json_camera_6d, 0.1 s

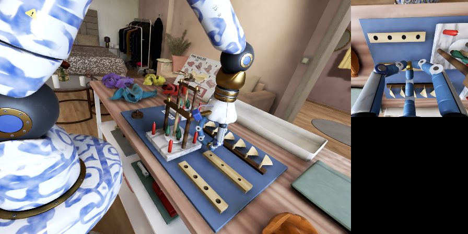R 108 81 488, -14 87 47, -8 -48 88, 10, tips 0 -14 146, 13 7 146, -10 6 146. Base. Camera 408, 14 -87 -47
{"arm": {"position": [0.108, 0.081, 0.488], "rotation": [-0.987, -0.087, -0.135, -0.077, -0.478, 0.875], "gripper": 0.010, "thumb": [0.000, -0.014, 0.146], "index": [0.013, 0.007, 0.146], "middle": [-0.010, 0.006, 0.146]}, "base": [0.000, 0.000, 0.000]}

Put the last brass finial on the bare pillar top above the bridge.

{"arm": {"position": [0.101, 0.024, 0.487], "rotation": [-0.986, -0.094, -0.136, -0.075, -0.477, 0.876], "gripper": 0.000, "thumb": [0.000, -0.002, 0.140], "index": [-0.003, -0.002, 0.137], "middle": [0.005, -0.004, 0.137]}, "base": [0.000, 0.000, 0.000]}
